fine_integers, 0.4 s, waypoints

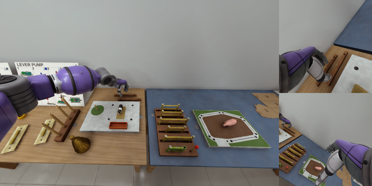R 274 -400 471, 0 0 -100, 100 0 0, 96, tips 15 -12 123, 21 106 124, 4 106 125, -13 107 122. L 627 115 87, 0 -1 -100, -88 47 0, 36, tips 15 -21 125, 24 -72 125, 7 -72 125, -10 -40 66. Base. Head 0 45. Camera 155 0 548, 71 0 -70, 0 -100 0
27367,-40020,47118,-22208,-22214,-46,9600,1493,-1203,12306,2112,10564,12424,394,10633,12532,-1255,10668,12163,62701,11487,8727,16076,-26947,125,3639,1453,-2101,12456,2419,-7240,12506,656,-7240,12511,-993,-3996,6562,0,0,0,14,7799

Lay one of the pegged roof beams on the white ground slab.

27373,-40025,47113,-22203,-22212,-51,9600,1492,-1200,12307,2113,10562,12425,393,10631,12533,-1256,10666,12164,67940,11364,7045,21562,-22930,28,3687,1457,-2111,12457,2418,-7246,12503,654,-7166,12511,-1045,-4021,6529,-6,-3,-1,8,7799
